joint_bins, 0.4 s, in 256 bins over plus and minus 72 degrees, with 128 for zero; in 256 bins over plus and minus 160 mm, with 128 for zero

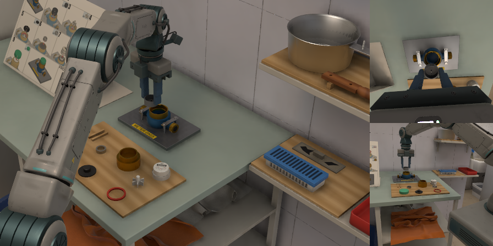R joints -13 53 2 56 -2 72 30, 707 160 906, -1 -1 -100, -25 -97 1, 37. Torso joints 456. Base. Camera -466 -603 1786, 72 40 -57, 50 -87 2

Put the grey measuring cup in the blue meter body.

129 133 128 121 128 130 127 73 128 128 128 128
